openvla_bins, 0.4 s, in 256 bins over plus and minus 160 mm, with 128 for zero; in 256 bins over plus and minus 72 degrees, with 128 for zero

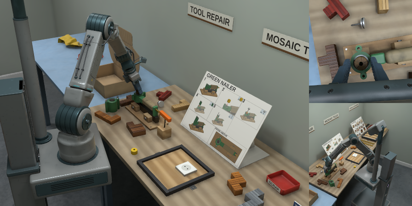R -85 -71 1930, 31 76 58, 44 42 -79, 44. Base. Camera 980, 0 -88 -48

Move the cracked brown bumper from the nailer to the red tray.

128 129 128 128 128 128 8 128 128 128
